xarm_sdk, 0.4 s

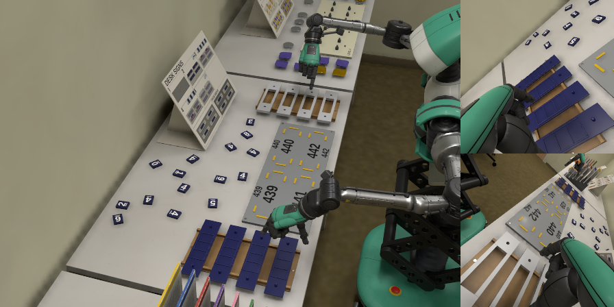R 545 -252 908, -2 -1 -100, -11 99 -1, 72, tips 15 -12 123, 15 106 124, 6 44 74, -10 40 66, -21 39 60. L 456 598 908, 0 0 -100, -100 -2 0, 72, tips 15 12 123, 15 -105 124, 6 -43 78, -10 -39 70, -22 -38 63. Base. Camera 274 1651 2023, 24 -75 -62, -95 -30 0
right.set_servo_cartesian([544.5, -252.2, 908.4, -179.4, -1.0, -173.7])
right.set_gripper_position(638)
right.move_thumb(15.2, -12.3, 123.0)
right.move_index(15.4, 105.6, 123.8)
right.move_middle(6.1, 43.8, 74.1)
right.move_ring(-9.7, 40.0, 66.3)
right.move_little(-21.5, 39.2, 59.9)
left.set_servo_cartesian([455.9, 597.7, 908.4, -179.8, 0.3, -88.9])
left.set_gripper_position(634)
left.move_thumb(15.1, 12.2, 123.0)
left.move_index(15.4, -105.4, 123.8)
left.move_middle(6.2, -43.3, 77.8)
left.move_ring(-9.7, -39.1, 70.5)
left.move_little(-21.6, -38.4, 63.1)
base.move(0.0, 0.0, 0.0)

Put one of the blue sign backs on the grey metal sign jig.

right.set_servo_cartesian([544.6, -252.3, 908.4, -179.4, -1.0, -173.7])
right.set_gripper_position(483)
right.move_thumb(15.2, -0.2, 124.4)
right.move_index(15.4, 93.4, 125.2)
right.move_middle(6.1, 43.8, 74.0)
right.move_ring(-9.7, 40.1, 66.1)
right.move_little(-21.3, 39.2, 59.9)
left.set_servo_cartesian([453.9, 598.7, 887.8, -180.2, 0.6, -88.9])
left.set_gripper_position(465)
left.move_thumb(15.2, 0.1, 124.4)
left.move_index(15.4, -88.2, 122.5)
left.move_middle(6.1, -43.7, 74.0)
left.move_ring(-9.8, -40.2, 66.0)
left.move_little(-21.3, -39.1, 59.9)
